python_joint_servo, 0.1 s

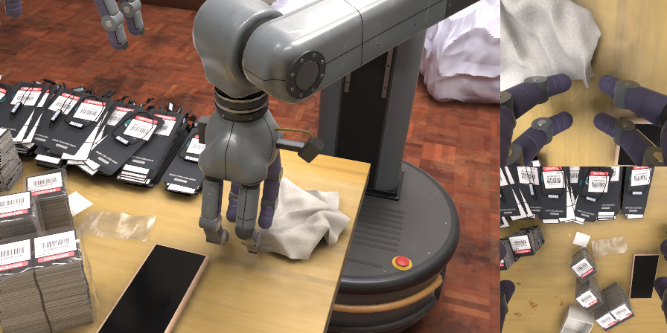R joints 109 51 -97 90 102 -98 -51, 694 -300 260, 0 0 -100, 0 100 0, 151, tips 22 -87 176, 22 87 176, -22 87 176, -22 -87 176. L joints 86 2 -99 37 -84 83 34, 736 -52 31, -3 0 -100, 100 -1 -3, 27, tips 22 24 176, 22 -22 176, -22 -21 175, -22 21 175. Torso joints 524. Camera 1292 136 547, -77 -25 -58, -31 95 0
right.servo_j([1.899, 0.884, -1.689, 1.562, 1.778, -1.710, -0.891])
right.gripper.move(0.151)
right.move_thumb(0.022, -0.087, 0.176)
right.move_index(0.022, 0.087, 0.176)
right.move_middle(-0.022, 0.087, 0.176)
right.move_ring(-0.022, -0.087, 0.176)
left.servo_j([1.503, 0.043, -1.727, 0.651, -1.465, 1.447, 0.595])
left.gripper.move(0.027)
left.move_thumb(0.022, 0.024, 0.176)
left.move_index(0.022, -0.022, 0.176)
left.move_middle(-0.022, -0.021, 0.175)
left.move_ring(-0.022, 0.021, 0.175)
torso.move(0.524)

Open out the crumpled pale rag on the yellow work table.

left.gripper.move(0.028)
left.move_thumb(0.022, 0.023, 0.176)
left.move_index(0.022, -0.024, 0.176)
left.move_middle(-0.022, -0.023, 0.176)
left.move_ring(-0.022, 0.024, 0.176)
